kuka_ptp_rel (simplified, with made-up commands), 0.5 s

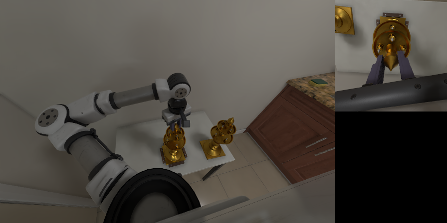R joints -46 95 72 138 74 97 70, 523 -129 316, 0 -2 -100, -28 96 -1, 27. Torso joints 678. Base. Head -14 48. Camera 246 -20 748, 65 -16 -74, -25 -97 0

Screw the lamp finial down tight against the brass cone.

PTP_REL {A1 0.52, A2 -0.78, A3 -0.14, A4 -0.18, A5 0.15, A6 0.83, A7 58.80}
GRIP(0.0)
